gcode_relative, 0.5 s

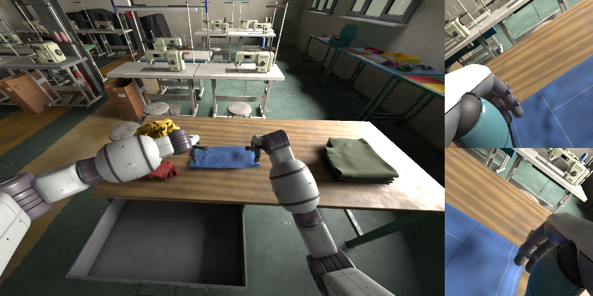R 733 -179 873, 8 0 -100, 100 0 8, 55, tips 21 20 153, 30 96 155, 6 95 155. L 736 146 873, 9 0 -100, -100 -1 -9, 56, tips 21 -20 153, 30 -96 154, 6 -96 154. Base. Head 0 45. Camera 184 0 1471, 71 0 -71, 0 -100 0

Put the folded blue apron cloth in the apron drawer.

T1 G91 G1 X11.2 Y6.8 Z-15.6 A-0.2 B3.7 C0.8 S55.6
T2 G91 G1 X5.8 Y-4.0 Z-15.2 A0.0 B4.1 C1.2 S55.8
